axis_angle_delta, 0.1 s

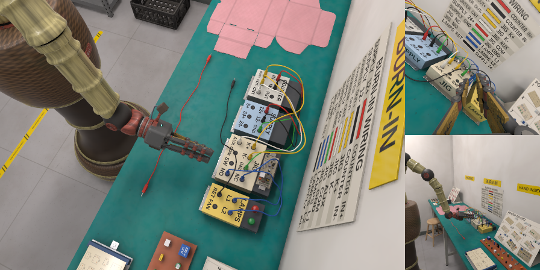R 656 -330 141, 94 -21 -28, 4 -73 69, 19. Base. Camera 711 -587 895, -8 38 -92, 99 11 -5

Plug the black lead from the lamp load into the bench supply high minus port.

position: 0.8 3.8 0.3; rotation: -0.75 0.46 0.47 21.7
base: 0.0 0.0 0.0
